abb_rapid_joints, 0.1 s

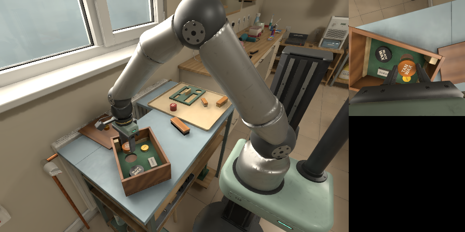R joints 53 32 -24 109 22 42 -83, 199 -464 95, 4 0 -100, -14 -99 0, 48. Torso joints 488. Base. Camera 515 -13 625, -66 -46 -60, -57 82 -1
MoveAbsJ [53.5,32.3,-23.5,109.3,22.3,41.8,-82.6], vmax, fine, tool0;
g_MoveTo 48.2;
Set_torso [488.2];
Set_base [0.0,0.0,0.0];

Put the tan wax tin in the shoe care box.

MoveAbsJ [56.7,34.9,-20.3,110.5,25.8,37.3,-86.3], vmax, fine, tool0;
g_MoveTo 39.4;
Set_base [-0.2,0.0,0.0];
